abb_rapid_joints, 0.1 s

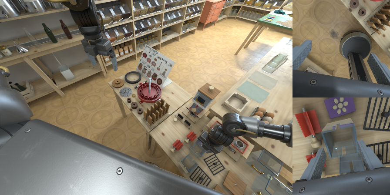R joints 71 36 -114 111 -62 -26 11, 386 -252 122, 0 0 -100, -51 -86 0, 63. L joints 137 45 -129 112 -75 28 150, 471 361 509, 0 0 -100, 0 -100 0, 110. Torso joints 924. Base. Camera 120 24 832, 57 20 -80, 33 -94 0
T_ROB_R: MoveAbsJ [71.0,36.4,-113.7,110.5,-61.5,-26.2,11.4], vmax, fine, tool0;
T_ROB_R: g_MoveTo 62.7;
T_ROB_L: MoveAbsJ [136.6,44.9,-128.8,112.2,-75.3,27.7,149.9], vmax, fine, tool0;
T_ROB_L: g_MoveTo 110.0;
Set_torso [924.1];
Set_base [0.0,0.0,0.0];

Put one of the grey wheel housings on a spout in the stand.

T_ROB_R: MoveAbsJ [70.7,36.3,-113.7,110.3,-61.3,-26.4,11.2], vmax, fine, tool0;
T_ROB_L: MoveAbsJ [136.6,44.9,-128.8,112.3,-75.4,27.7,149.9], vmax, fine, tool0;
